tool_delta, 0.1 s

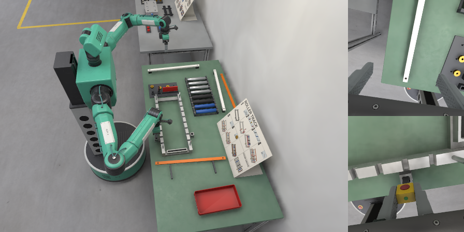R -79 1262 812, 0 100 0, 15 0 -99, 27. L -38 1104 1548, 0 100 0, 18 0 -98, 110. Base. Camera 1350, 2 80 61, 100 -3 0

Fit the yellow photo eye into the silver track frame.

R500499506500500500473 L500500500500500500500
